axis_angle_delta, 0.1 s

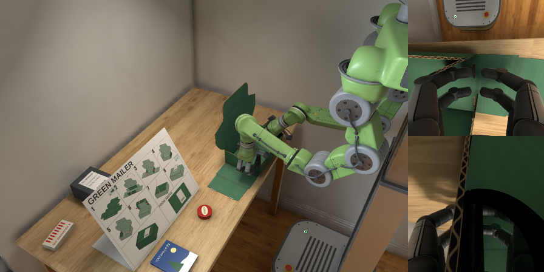R 461 -116 25, 64 -2 -77, 0 100 -3, 5, tips 18 -11 128, 18 10 127, -18 9 127, -18 -12 128. L 401 129 36, -5 -15 -99, 2 99 -15, 13, tips 19 15 131, 18 -14 131, -18 -15 131, -18 15 131. Base. Camera 6 1088 1042, 42 -65 -63, -84 -54 -1

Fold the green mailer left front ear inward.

right position: 0.0 -0.3 -1.7; rotation: -0.16 -0.98 -0.15 3.3; gripper: 0.0; thumb: 0.0 0.3 -0.1; index: 0.0 -0.2 -0.1; middle: 0.0 -0.3 -0.1; ring: 0.0 0.7 -0.2
left position: -0.6 -0.9 0.0; rotation: 0.94 0.34 -0.03 3.4; gripper: 1.4; index: 0.0 -0.1 0.0; middle: 0.0 0.0 0.0; ring: 0.0 0.0 0.0
base: 0.0 0.0 0.0
